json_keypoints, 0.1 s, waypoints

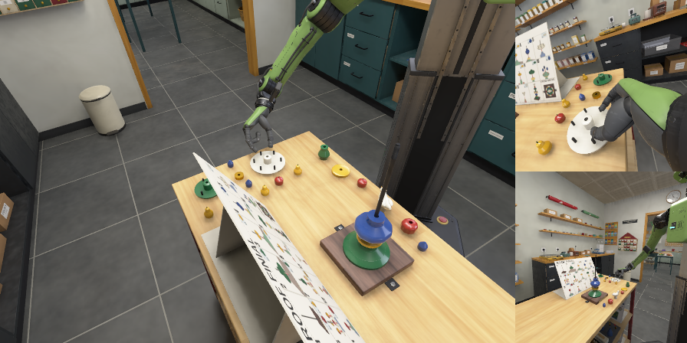R 258 -556 815, 58 50 -64, 65 -76 0, 23, tips 15 21 124, 15 74 125, 6 43 74, -10 40 66. Camera 975 -286 1403, -68 -28 -67, -31 95 -8
{"arm": {"points": [188.1, -616.2, 892.2, 243.5, -539.9, 815.0, 271.6, -572.5, 814.9], "thumb": [15.5, 20.5, 124.1], "index": [15.3, 73.7, 125.0], "middle": [6.4, 43.5, 74.0], "ring": [-10.0, 40.2, 65.8]}}

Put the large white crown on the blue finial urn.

{"arm": {"points": [208.7, -600.1, 879.8, 265.8, -525.8, 802.6, 290.4, -554.5, 802.4], "thumb": [15.1, 22.4, 123.9], "index": [15.3, 72.5, 125.0], "middle": [6.4, 43.8, 73.4], "ring": [-10.0, 40.3, 65.8]}}
